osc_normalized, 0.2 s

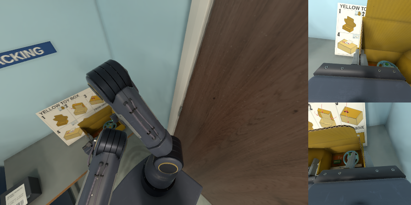R 506 -247 199, 78 -9 -62, -15 -99 -4, 26. L 558 -36 131, 99 -8 -15, -7 -100 1, 2. Base. Camera 22 -62 829, 41 -51 -75, -78 -62 0

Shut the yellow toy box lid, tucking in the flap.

[-0.121, 0.096, 0.241, -0.100, 0.135, 0.260, 0.26, 0.000, 0.000, 0.000, 0.000, 0.000, 0.000, 1.00, 0.000, 0.000, 0.000]
